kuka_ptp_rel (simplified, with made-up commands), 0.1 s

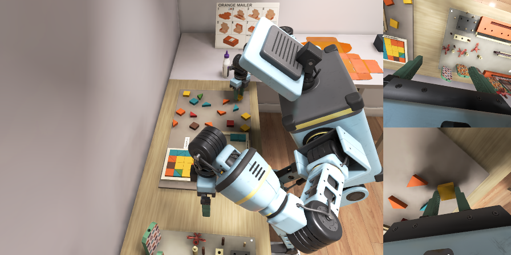R joints 101 88 -77 137 84 -86 -88, 335 -370 849, 0 0 -100, -67 -74 0, 35. L joints 161 66 -100 93 108 -116 30, 450 434 1124, 0 0 -100, 0 100 0, 110. Torso joints 358. Base. Camera 418 873 1831, 11 -70 -70, -99 -11 -4

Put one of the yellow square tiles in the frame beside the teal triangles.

R: PTP_REL {A1 2.16, A2 -4.37, A3 -0.56, A4 -0.05, A5 0.59, A6 -1.92, A7 7.03}
R: GRIP(26.4)
L: PTP_REL {A1 -0.07, A2 0.02, A3 -0.03, A4 0.03, A5 -0.02, A6 0.07, A7 -0.01}
